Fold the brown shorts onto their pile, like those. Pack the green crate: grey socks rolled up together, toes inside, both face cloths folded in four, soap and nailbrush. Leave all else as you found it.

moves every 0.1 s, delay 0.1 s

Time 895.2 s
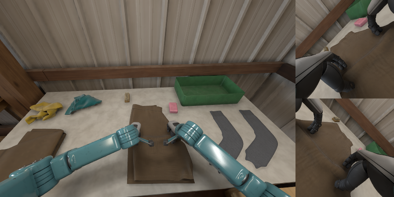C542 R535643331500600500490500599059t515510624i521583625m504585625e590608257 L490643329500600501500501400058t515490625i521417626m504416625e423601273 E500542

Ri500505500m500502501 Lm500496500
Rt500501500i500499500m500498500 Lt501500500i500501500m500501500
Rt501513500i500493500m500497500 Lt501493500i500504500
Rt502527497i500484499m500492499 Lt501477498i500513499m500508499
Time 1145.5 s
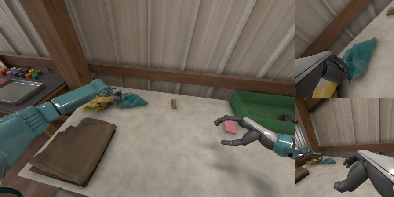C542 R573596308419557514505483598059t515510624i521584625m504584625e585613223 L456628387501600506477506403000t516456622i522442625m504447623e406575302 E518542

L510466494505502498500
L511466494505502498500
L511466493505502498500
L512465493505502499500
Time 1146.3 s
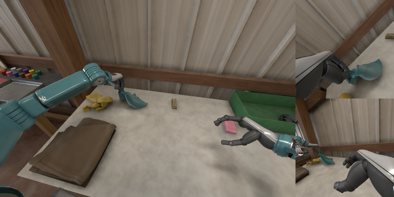C542 R573597308419557514505483598059t515510624i521584625m504584625e585613223 L466599382506598521473522406000t516456622i522441625m504447623e401568302 E518542

L512466493505502498500
L513467492505502498500
L514468491506502499500
L515468490506502499500
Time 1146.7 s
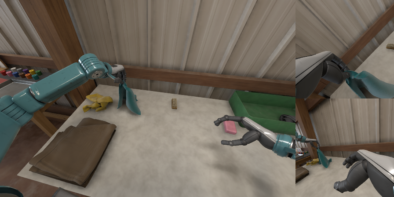C542 R573597308419557514505483598059t515510624i521584625m504584625e585613223 L470587380509596527471529409000t516456622i522441625m504447623e401566303 E518542

L516469488505502498500
L517471487505502498500
L518472485505501498500
L519473484505501498500
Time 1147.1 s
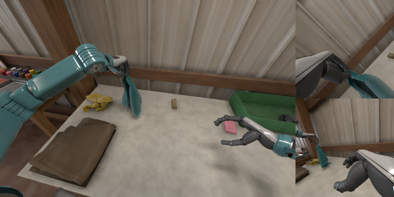C542 R573597308419557514505483598059t515510624i521584625m504584625e585613223 L478572374512593536469538413000t516456622i521441625m504447623e404564306 E518542

L520474484505502498500
L521475483504502498500i498525488e511493510
L520475483504501498500
L520475483504501498500t504471484
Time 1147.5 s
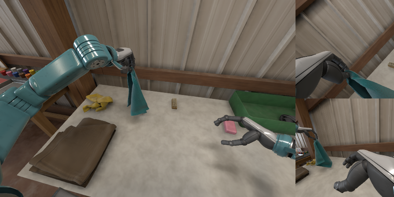C542 R573596308419557514505483598059t515510624i521584625m504584625e585613223 L486561367515590541469544416000t516456622i522441625m504447623e408561310 E518542

L520475483505502499500m501509496
L521475482505502499500
L521476482505501498500
L520476483505501498500t503471483
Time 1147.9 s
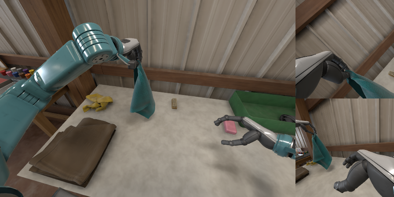C542 R573596308419557514505483598059t515510624i521584625m504584625e585613223 L495550360518586547468551420000t517455622i522441626m504447624e416559315 E518542

L518478485504502498500
L516480487503502498500
L511486491502501499500
L507492494502500500500
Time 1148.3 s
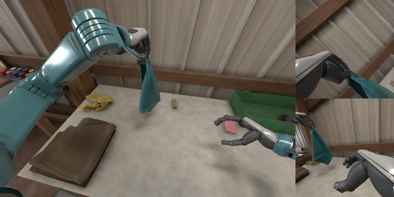C542 R573596308419557514505483598059t515510624i521584625m504584625e585613223 L502541354522583552468556424000t517455622i522441626m504447624e423555318 E518542

L503496497
hold
L500500500
hold
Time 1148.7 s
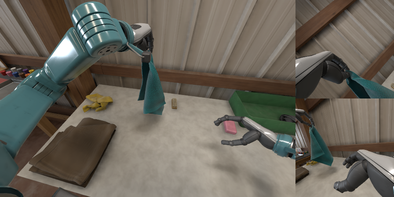C542 R573596308419557514505483598059t515510624i521584625m504584625e585613223 L503540353521582553468557424000t517455622i522441626m504447624e425555318 E518542

hold
hold
hold
hold
